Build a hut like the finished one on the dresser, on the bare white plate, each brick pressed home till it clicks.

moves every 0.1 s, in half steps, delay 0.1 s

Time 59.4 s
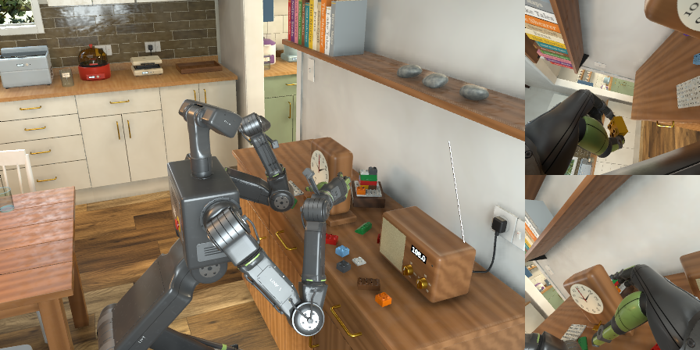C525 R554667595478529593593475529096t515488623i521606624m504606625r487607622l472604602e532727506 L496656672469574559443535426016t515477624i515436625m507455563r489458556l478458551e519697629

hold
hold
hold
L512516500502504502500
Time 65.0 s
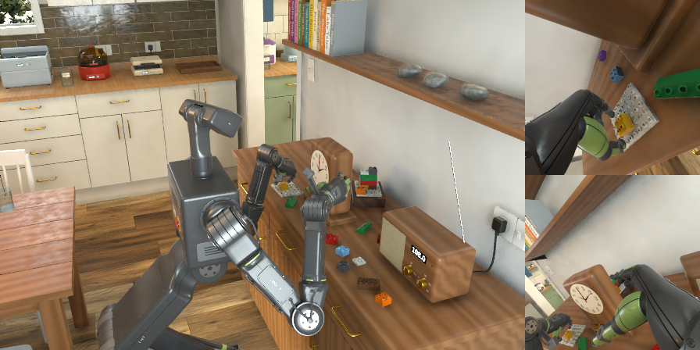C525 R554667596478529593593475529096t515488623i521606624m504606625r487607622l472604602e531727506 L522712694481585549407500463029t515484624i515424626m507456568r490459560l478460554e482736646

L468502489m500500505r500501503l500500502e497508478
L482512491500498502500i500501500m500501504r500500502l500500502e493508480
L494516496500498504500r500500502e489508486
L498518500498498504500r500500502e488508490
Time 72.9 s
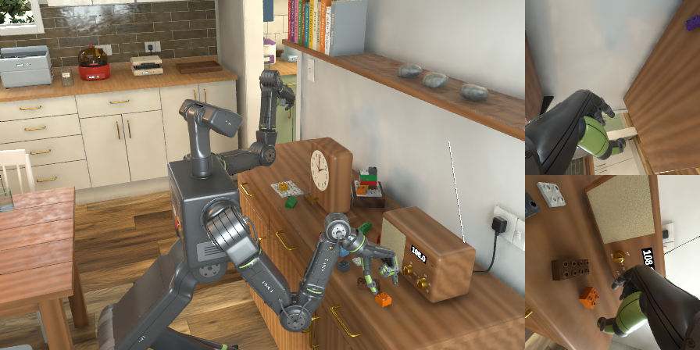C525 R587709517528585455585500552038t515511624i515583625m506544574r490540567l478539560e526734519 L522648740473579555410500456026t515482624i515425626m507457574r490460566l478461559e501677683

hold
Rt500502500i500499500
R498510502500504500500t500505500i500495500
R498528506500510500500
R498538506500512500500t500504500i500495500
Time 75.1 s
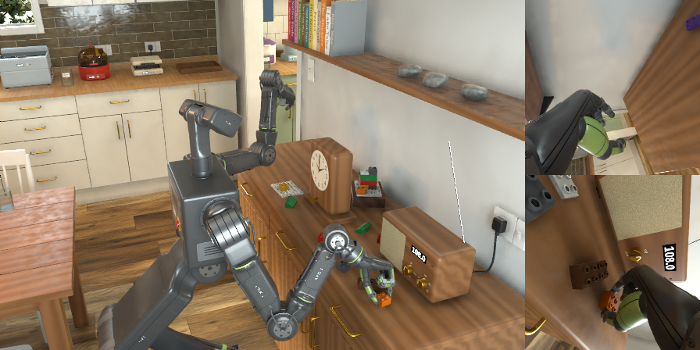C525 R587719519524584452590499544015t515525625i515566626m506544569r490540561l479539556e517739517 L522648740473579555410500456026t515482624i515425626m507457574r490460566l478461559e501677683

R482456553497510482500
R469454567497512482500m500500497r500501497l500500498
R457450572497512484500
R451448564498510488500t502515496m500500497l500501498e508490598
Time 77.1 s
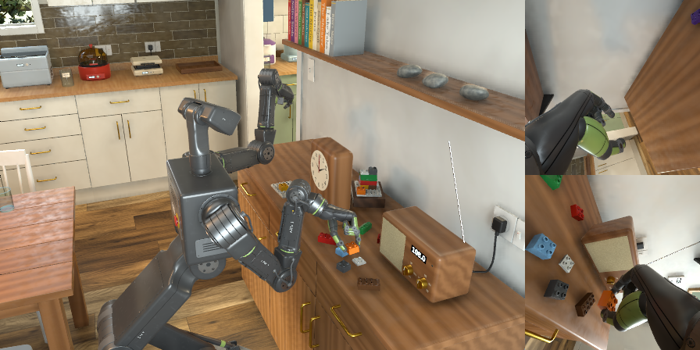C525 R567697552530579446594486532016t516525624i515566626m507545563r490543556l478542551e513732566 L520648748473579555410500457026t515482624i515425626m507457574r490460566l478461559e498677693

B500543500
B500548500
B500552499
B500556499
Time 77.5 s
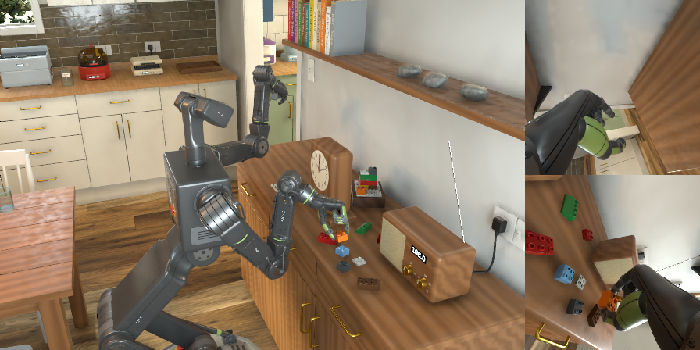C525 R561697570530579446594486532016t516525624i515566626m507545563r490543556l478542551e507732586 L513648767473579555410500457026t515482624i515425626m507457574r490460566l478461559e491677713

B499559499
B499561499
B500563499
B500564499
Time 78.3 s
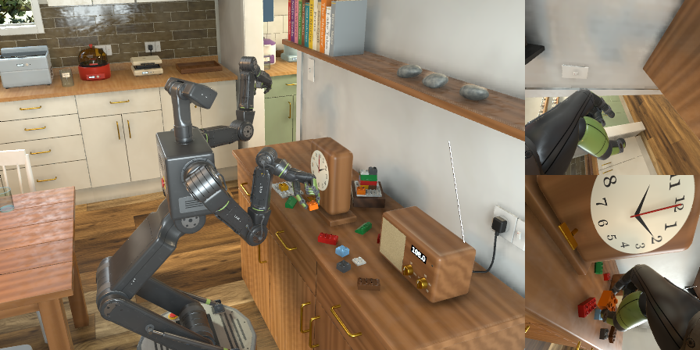C525 R543697621529578446594486531016t516525624i515566626m507545563r490543556l478542551e489732637 L497648818474579555410500457026t515482624i515425626m507457574r490460566l478461559e474677764

Rt500514496 B500555499
B500550499
B500545499
B500540499
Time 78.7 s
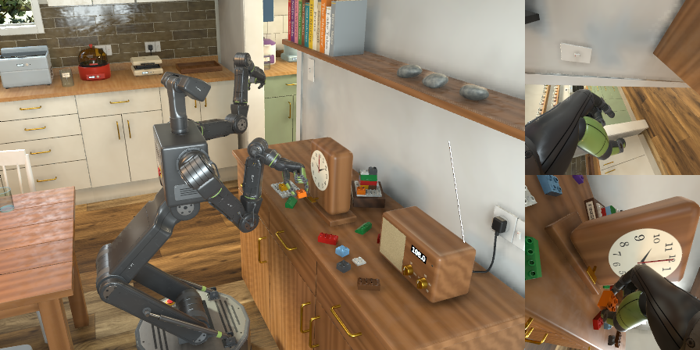C525 R535697643529578445594486531016t515525624i515566626m507545563r490543556l478542551e481732658 L490648840474579555409500457026t515482624i515425626m507457574r490460566l478461559e467677785

B499535499
B499528500
B500522500
B500515500
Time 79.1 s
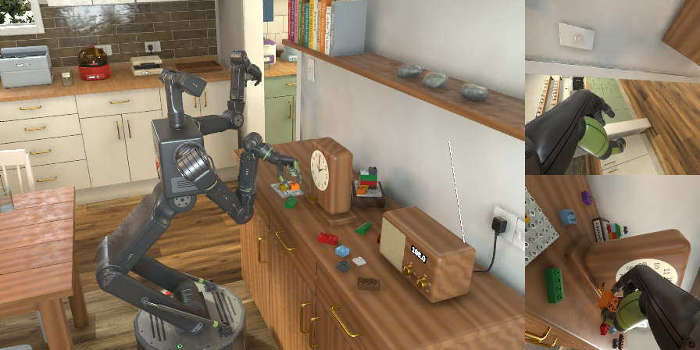C525 R530697656529578445594486531016t515525624i515566626m507545563r490543556l478542551e477732670 L485648853474579555409500458026t515482624i515425626m507457574r490460566l478461559e463677797

B500508500
hold
hold
hold
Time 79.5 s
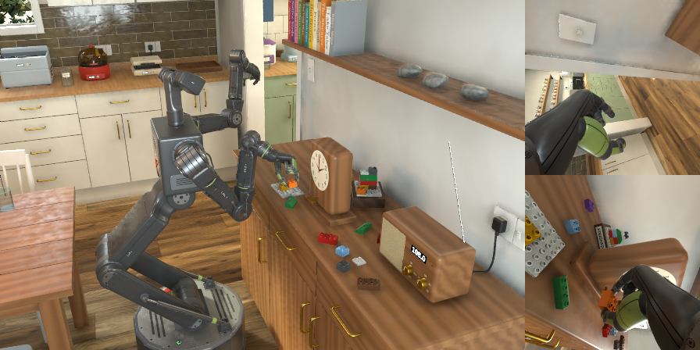C525 R529697659529579445594486531016t515525624i515566626m507545563r490543556l478542551e477732672 L484648856474579555409500458026t515482624i515425626m507457574r490460566l478461559e463677799

hold
hold
R501514514e489512486 L498498498
R503530528500498500500e481522473
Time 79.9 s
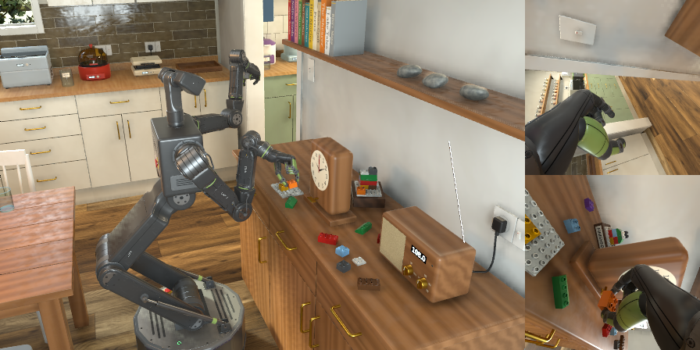C525 R529697660529578445594486531016t515525624i515566626m507545563r490543556l478542551e476733671 L484648856474579555409500458026t515482624i515425626m507457574r490460566l478461559e462677799

R502542544500496502500e481524467
R498546558502496504500e485520473
R491542564502498510500e484510499
R486532559502498512500e479500523
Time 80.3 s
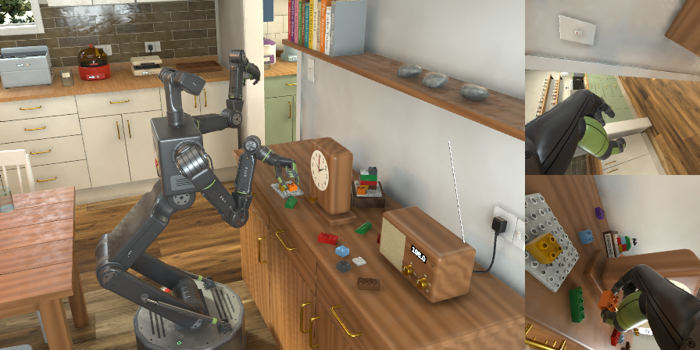C525 R530707671528579446594488532016t515525624i515566626m507545563r490543556l478542551e472737667 L484648856474579555409500458026t515482624i515425626m507457574r490460566l478461559e462677799

R489516534502498508500
hold
hold
R500498496
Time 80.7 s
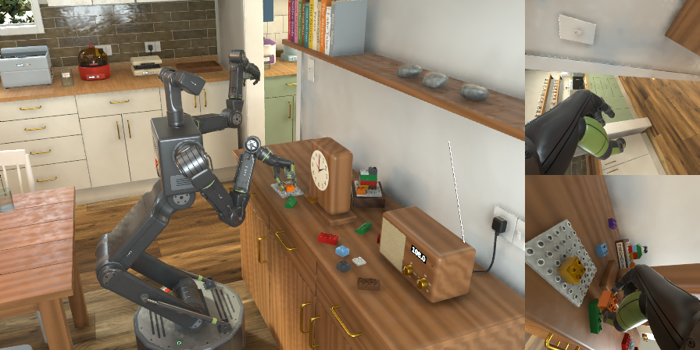C525 R528710677525581447594493533016t515525624i515566626m507545563r490543556l478542551e470737669 L484648856474579555409500458026t515482624i515425626m507457574r490460566l478461559e462677799

hold
hold
R500496504502484500500e508502488
R502496510502468500500e515504471
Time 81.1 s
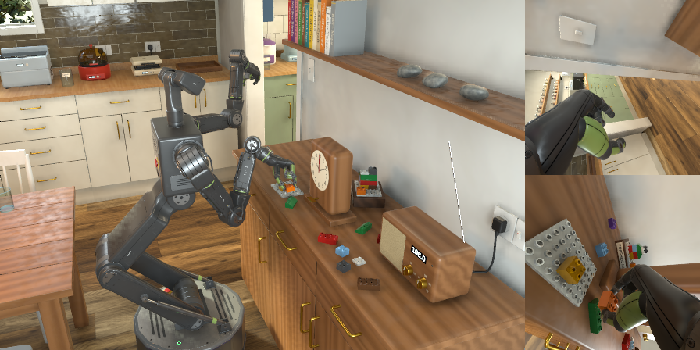C525 R528710678526581448593493535016t515525624i515566626m507545563r490543556l478542551e470737668 L484648856474579555409500458026t515482624i515425626m507457574r490460566l478461559e462677799

R502496508502462498500e518506461
R502496508502462498500e522504455
R502496510500462498500e526500451
R502494512502462498500e518500459
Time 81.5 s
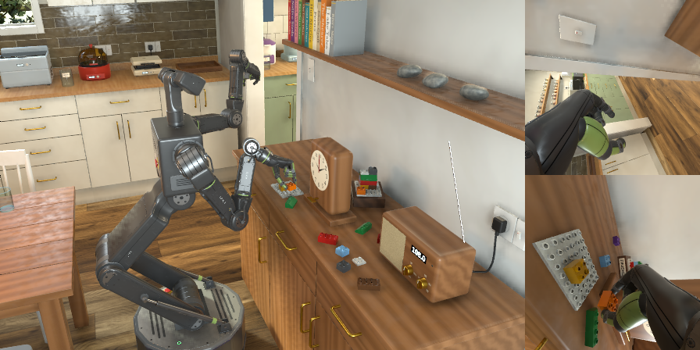C525 R529709681540581458580491559016t515525624i515566626m507545563r490543556l478542551e475738658 L484648856474579555409500458026t515482624i515425626m507457574r490460566l478461559e462677799

R502494510502462500500e513500467
R502496508502464500500e514498461
R500496504502478498500e513498469
hold
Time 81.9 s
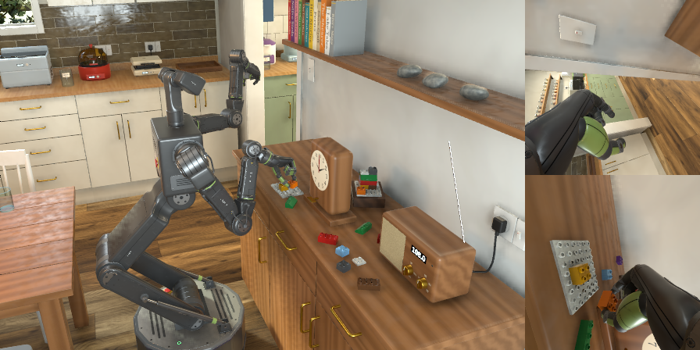C525 R531709684551581470561490579016t515525624i515566626m507545563r490543556l478542551e478737651 L484648856474579555409500458026t515482624i515425626m507457574r490460566l478461559e462677799

hold
hold
R500500498e511494482
R500500498t502515497e534484447
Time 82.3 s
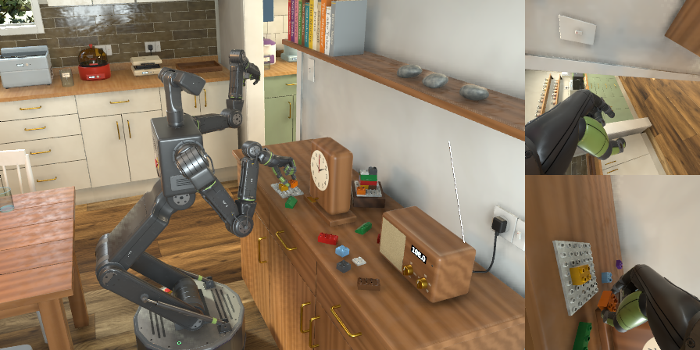C525 R531708684551581471560490579016t515525624i515566626m507545563r490543556l478542551e479737649 L484648856474579555409500458026t515482624i515425626m507457574r490460566l478461559e462677799

Re549472426
Re553462422
Re549454424
Re547448428
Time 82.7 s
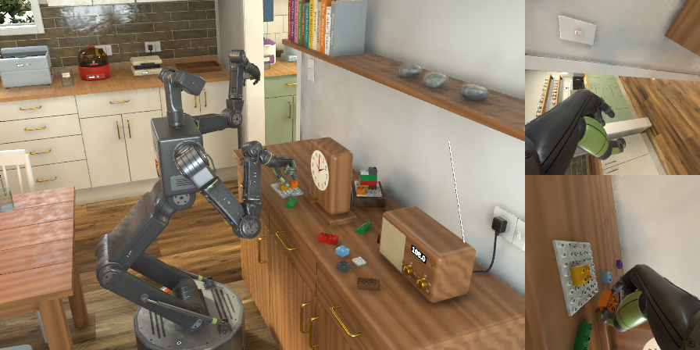C525 R531709684551581471561490579016t515525625i515566626m507545563r490543556l478542551e490729633 L484648856474579555409500458026t515482624i515425626m507457574r490460566l478461559e462677799

R498500498e543444432
Re539438436
R498498498500500502500e538432442
Re536428448
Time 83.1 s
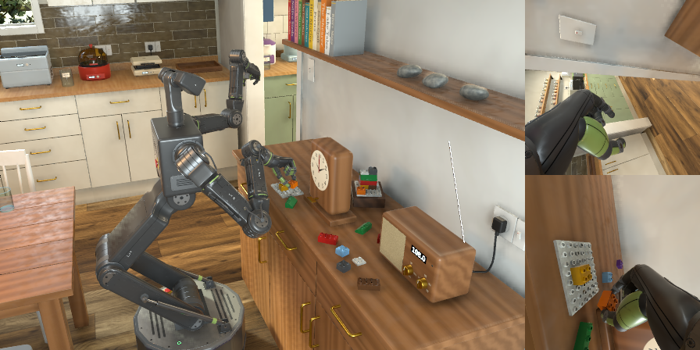C525 R531709684551581471561490579016t515525625i515566626m507545563r490543556l478542551e499716619 L484648856474579555409500458026t515482624i515425626m507457574r490460566l478461559e462677799

Re532428453
Re528426457
R498498498e523426463 L498496498
Re519426469
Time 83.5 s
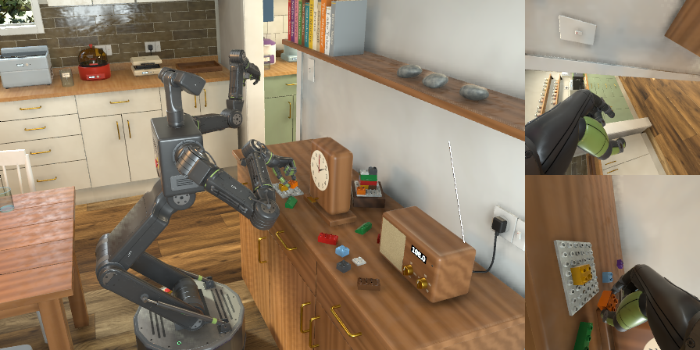C525 R531709684551581471561490579016t515525625i515566626m507545563r490543556l478542551e505699610 L484648856474579555409500458026t515482624i515425626m507457574r490460566l478461559e462677799

Re517424471
Re513426475
R500498496e507444484
hold
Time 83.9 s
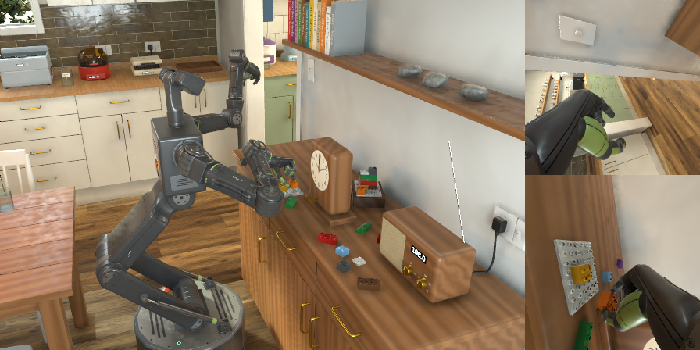C525 R531709684551581471560490579016t515525625i515566626m507545563r490543556l478542551e508685605 L484648856474579555409500458026t515482624i515425626m507457574r490460566l478461559e462677799

hold
hold
R498498500
hold
R494502500500514504500
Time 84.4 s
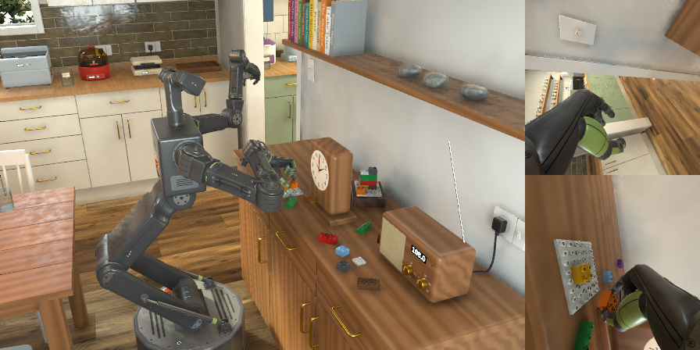C525 R531709684551581471560490579016t515525625i515566626m507545563r490543556l478542551e508684605 L484648856474579555409500458026t515482624i515425626m507457574r490460566l478461559e462677799

R488508500498530506500
R486512503498536506500
R488512504498536506500e522502557
R486512505498536508500e524464555
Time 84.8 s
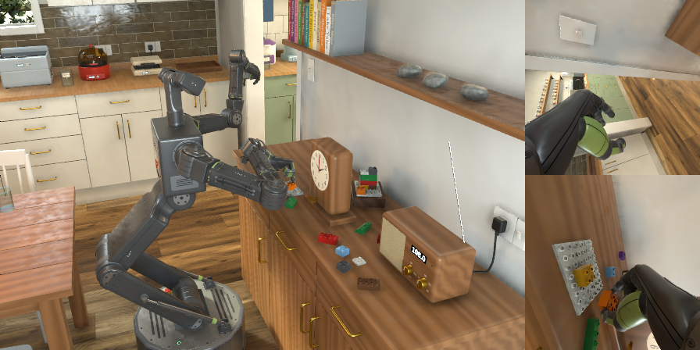C525 R528711684540583461576494565016t515525625i515566626m507545563r490543556l478542551e513686616 L484648856474579555409500458026t515482624i515425626m507457574r490460566l478461559e462677799

R486510503498536508500e526418549
R488510500498536506500e522404545
R490510498498536506500e514422543 Le500500500
R492506498498524506500e505456532
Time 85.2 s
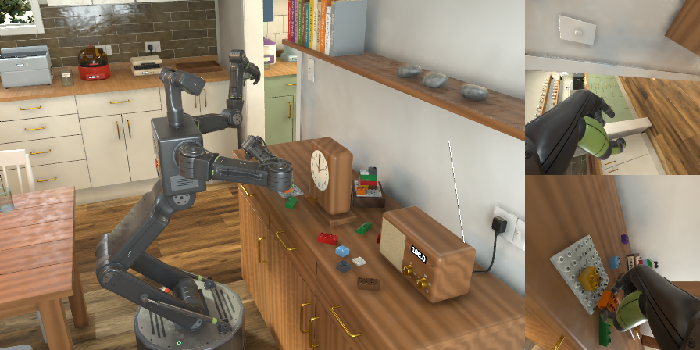C525 R525714684524584451591499542016t515525625i515566626m507545563r490543556l478542551e517669627 L484648856474579555409500458026t515482624i515425626m507457574r490460566l478461559e462677799

R496500498500508502500
hold
hold
R496502502502498502500e500496502
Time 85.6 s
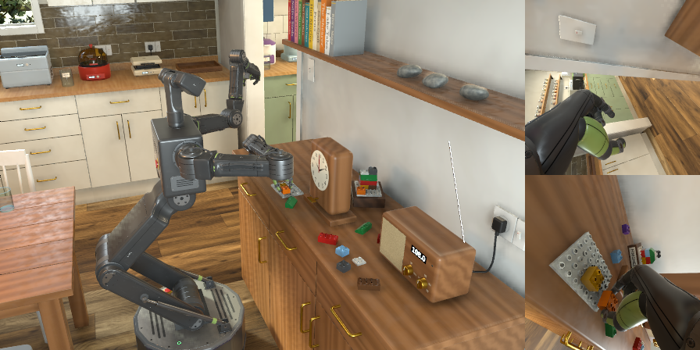C525 R524715684519584449594500535016t515525625i515566626m507545563r490543556l478542551e517667628 L484648856474579555409500458026t515482624i515425626m507457574r490460566l478461559e462677799

R494506504504498502500e500492500
R496506502e500488500
Re500488500
R498498498
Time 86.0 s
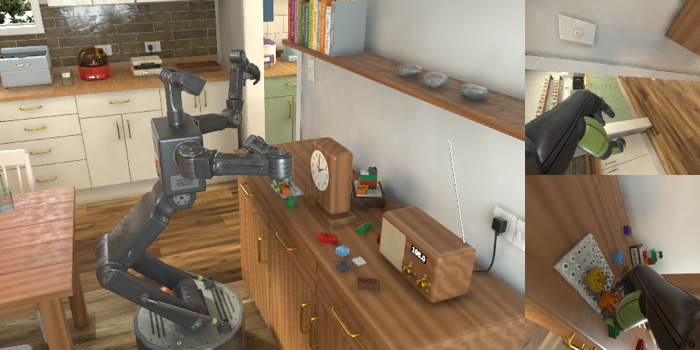C525 R524716685518585451593501536016t515525625i515566626m507545563r490543556l478542551e517664628 L484648856474579555409500458026t515482624i515425626m507457574r490460566l478461559e462677799

R498500498
hold
hold
R500500498500498500500e498494502
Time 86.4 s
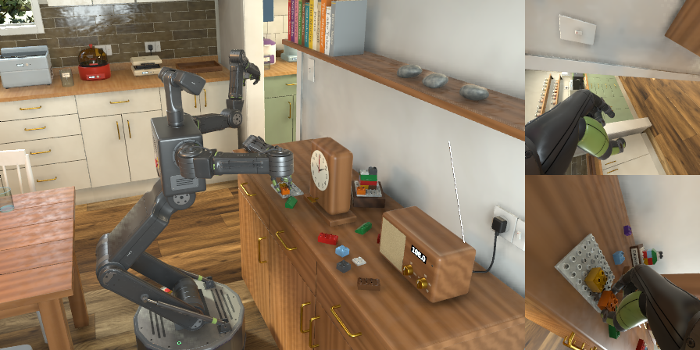C525 R524716685518585451593501536016t515525625i515566626m507545563r490543556l478542551e517664629 L484648856474579555409500458026t515482624i515425626m507457574r490460566l478461559e462677799

R500504498e500488498
R498504498e500486500
R498502498e500486502
R498504498e498484506
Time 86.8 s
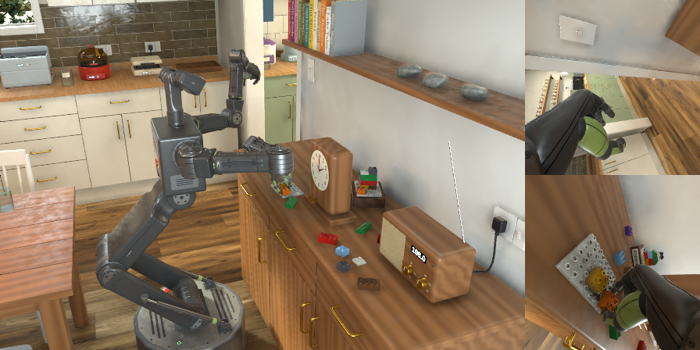C525 R524717685519585451593501537016t515525625i515566626m507545563r490543556l478542551e517661629 L484648856474579555409500458026t515482624i515425626m507457574r490460566l478461559e462677799

Re498488506
R500502498
hold
hold
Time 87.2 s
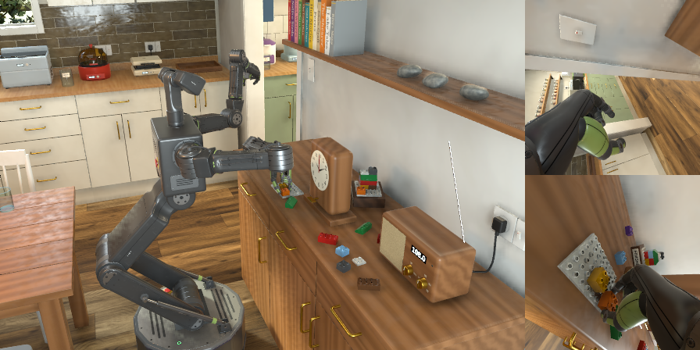C525 R524718685519585451593501537016t515525625i515566626m507545563r490543556l478542551e517660629 L484648856474579555409500458026t515482624i515425626m507457574r490460566l478461559e462677799

R498500498t501511498i502489497e500490500
R498498496t500504499i500496499e498480500
Rt500499500i500501500e498482500
R500494498t500497500i500503500e496482506
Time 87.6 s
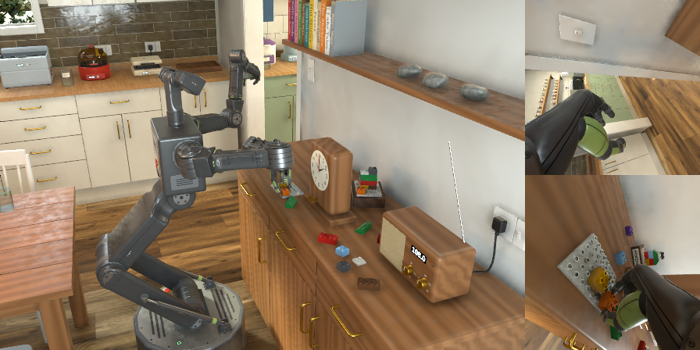C525 R524718685519585451593501537017t515524625i515567626m507545563r490543556l478542551e517657630 L484648856474579555409500458026t515482624i515425626m507457574r490460566l478461559e462677799

R500480498t500495500i500505500e494468502
R496468496t500492500i500509500m500499505r500498504l501498503e490454502
R484470491t500495500i500507500m500499506r500499503l500499503e488452502
R471482487t500498500i500503500m500500506r500498507l500499504e488456504
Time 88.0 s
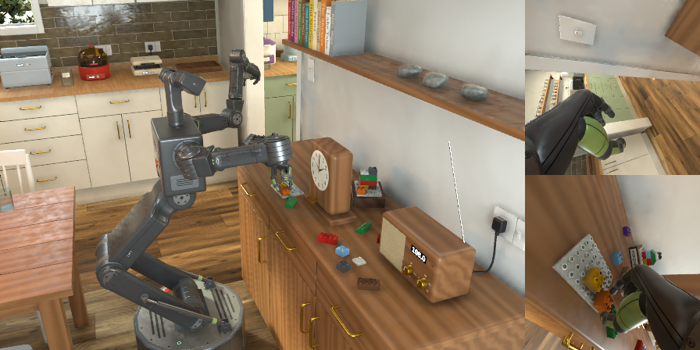C525 R523713685519585451593500537026t515518625i515574626m507544565r490542558l478541553e515648630 L484648856474579555409500458026t515482624i515425626m507457574r490460566l478461559e462677799

R467494485m500500506r500499504l500499502e490462506
R471502485t500501500m500499505l501498504e490470510
R484510491498502502500m500499504r500500502e498490510
R494516496r500500502l501500504e504506508
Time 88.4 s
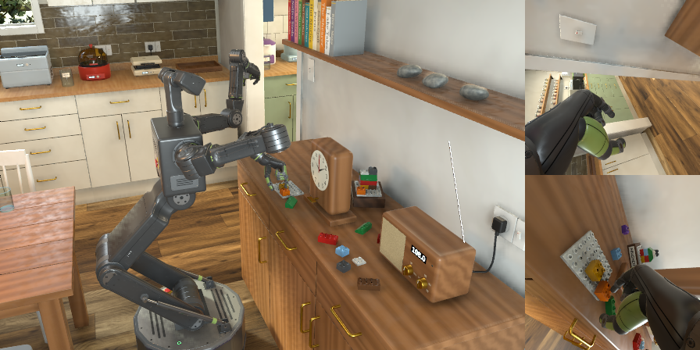C525 R517713682519585451593501537027t515518625i515575626m507544573r490541562l478539557e513642632 L484648856474579555409500458026t515482624i515425626m507457574r490460566l478461559e462677799

R498518496500502504500r500500502l501500502e502508506
R498520494i501500500r500500502e502512504
R498524494498502504500i502500500
R496528492r500499501
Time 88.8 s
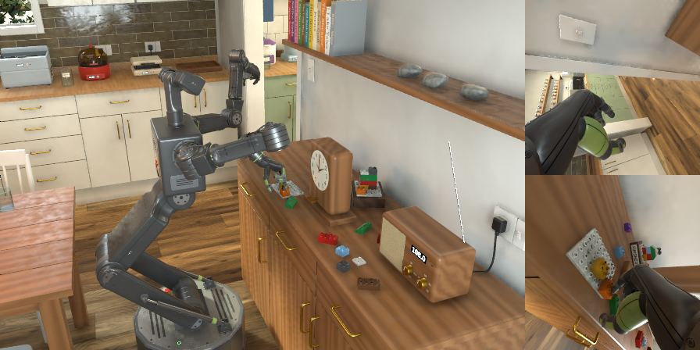C525 R517715683518585451593500535027t515518625i514575625m507543574r490541565l479539559e514643633 L484648856474579555409500458026t515482624i515425626m507457574r490460566l478461559e462677799

R496528490498500508500
R498524492
R502498496498498508500i503499501m500500501
R506472498500496504500
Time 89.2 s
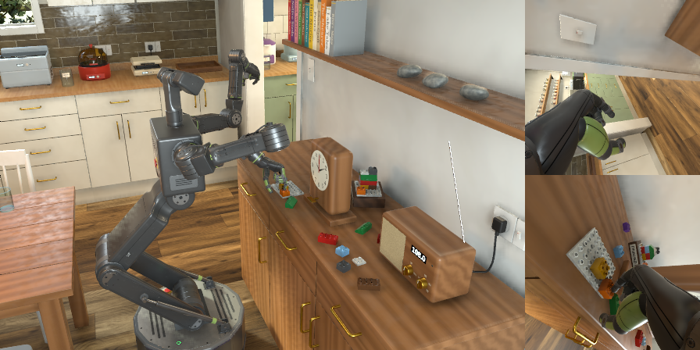C525 R517715683519585450594500535027t515518625i514576625m507543574r490540566l479539559e514643633 L484648856474579555409500458026t515482624i515425626m507457574r490460566l478461559e462677799

R508468500
Ri499500500
R496494498
hold
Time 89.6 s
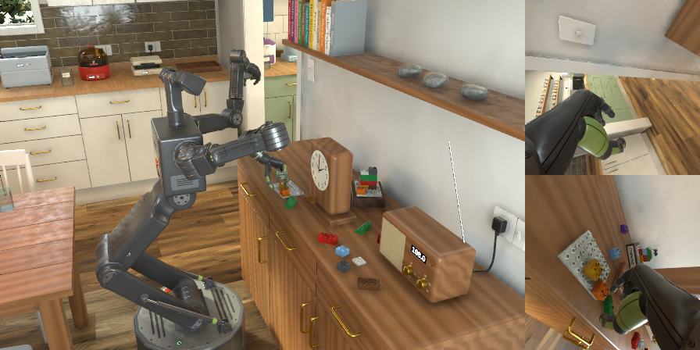C525 R518711683519585451593501537027t515518625i516575625m507543575r490540566l479539559e513641631 L484648856474579555409500458026t515482624i515425626m507457574r490460566l478461559e462677799

R500496496500498500500t500494500i499506500
R503484486500494502500t500492500i500508500
R505470470500492504500
R512464443500488506500
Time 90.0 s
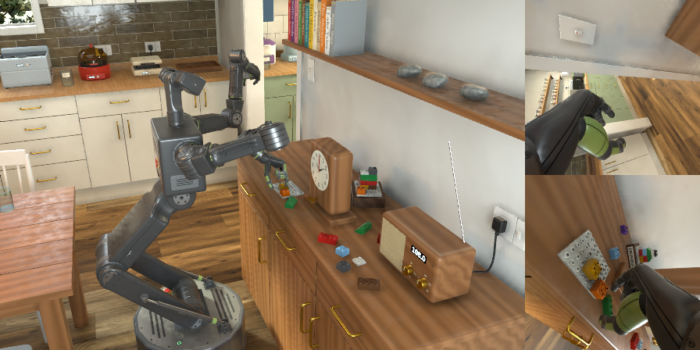C525 R518708681519585451592502539035t515512625i515581625m507543575r490540566l479539559e511639625 L484648856474579555409500458026t515482624i515425626m507457574r490460566l478461559e462677799

R519466419502486510500e455502368
R524470405502486510500e438518352
R528472401502484510500e422536355
R532472401502484508500
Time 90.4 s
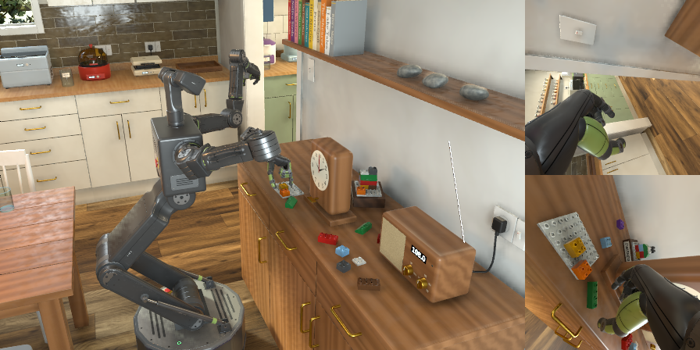C525 R523702663518587454587507549038t515510625i515583625m507543575r490540566l479539559e498643594 L484648856474579555409500458026t515482624i515425626m507457574r490460566l478461559e462677799

R534472403502486506500
R536474402502486504500
R538474404502484502500
R540476404500484500500
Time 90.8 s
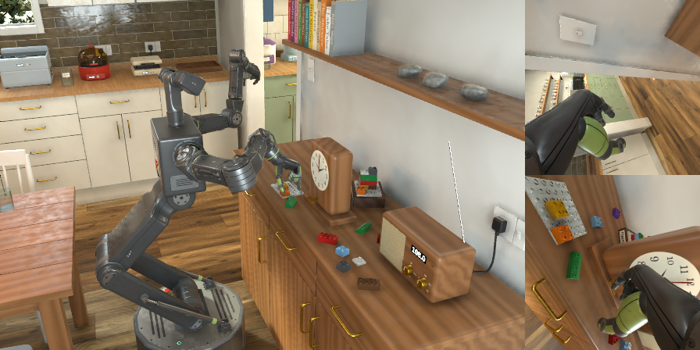C525 R531696642520589458581510558038t515510625i515583625m507543575r490540566l479539559e478658573 L484648856474579555409500458026t515482624i515425626m507457574r490460566l478461559e462677799

R544476404500484498500
R546478406502484500500
R548480408502484500500
R554486412502480500500
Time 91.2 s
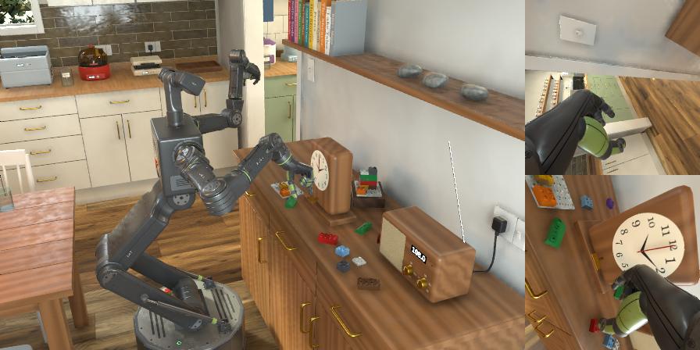C525 R541691621524590463573508568038t515510625i515583625m507543575r490540566l479539559e466669567 L484648855474579556409500458026t515482624i515425626m507457574r490460566l478461559e462677799

R563492417504478500500
R573502429504478500500
R582510441502478496500
R588518454500478492500
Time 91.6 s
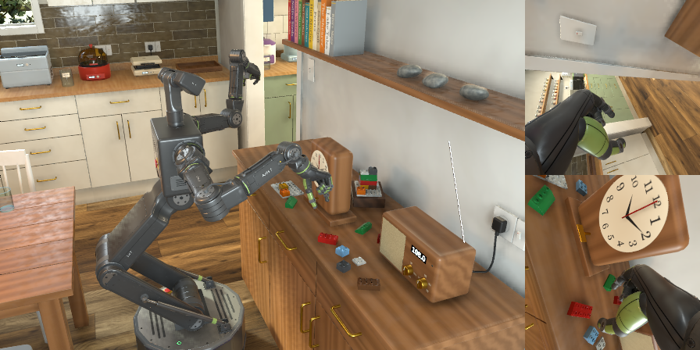C525 R556691604529591470561506579038t515510625i515583625m507543575r490540566l479539559e467668567 L484648855474579556409500458026t515482624i515425626m507457574r490460566l478461559e462677799

R593524466498478488500
R593528478497480484500e547468526
R594532486497480484500
R594532488495480482500
